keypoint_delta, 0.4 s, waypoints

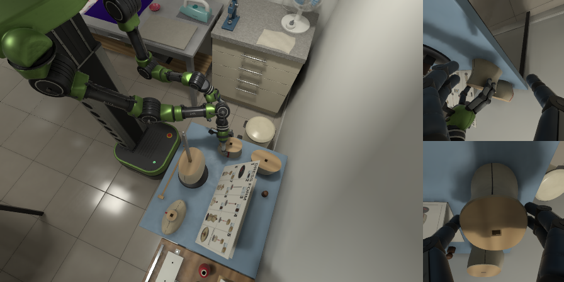R 101 1084 487, 27 96 -8, 25 1 97, 94, tips 0 -57 146, 12 55 147, -12 55 147. L 43 1066 667, 25 73 -64, 84 17 51, 105, tips 0 61 146, 12 -60 147, -12 -61 146. Base. Camera 1921, 1 91 42, 100 -1 0

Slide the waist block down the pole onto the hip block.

R492436498494500479506498523t500485500i500515500m500516500 L500500500504501502496499498t500501500i500499500m500499500 B500500500
